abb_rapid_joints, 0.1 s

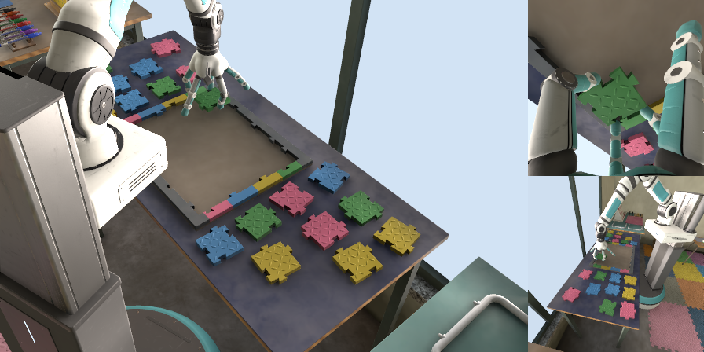R joints -11 47 97 -1 34 -58, 635 106 56, -1 0 -100, 35 94 -1, 82, tips 0 -49 147, 109 -36 133, 29 40 146, -29 40 146, -105 -34 135. Torso joints 732. Base. Camera -363 -617 938, 63 34 -70, 50 -86 3
MoveAbsJ [-10.9,47.3,97.1,-0.7,34.2,-57.7], vmax, fine, tool0;
g_MoveTo 82.5;
Set_thumb [0.0,-49.1,146.6];
Set_index [108.8,-35.6,132.9];
Set_middle [29.4,39.6,146.5];
Set_ring [-29.3,39.7,146.5];
Set_little [-105.4,-34.0,135.0];
Set_torso [732.0];
Set_base [0.0,0.0,0.0];

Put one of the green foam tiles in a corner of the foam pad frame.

MoveAbsJ [-13.3,50.8,91.5,-0.8,35.7,-55.7], vmax, fine, tool0;
g_MoveTo 79.6;
Set_thumb [0.0,-48.0,146.1];
Set_index [109.6,-35.5,132.3];
Set_middle [28.7,38.6,146.3];
Set_ring [-28.5,38.3,146.4];
Set_little [-105.1,-34.0,135.3];
Set_base [0.0,0.2,0.0];
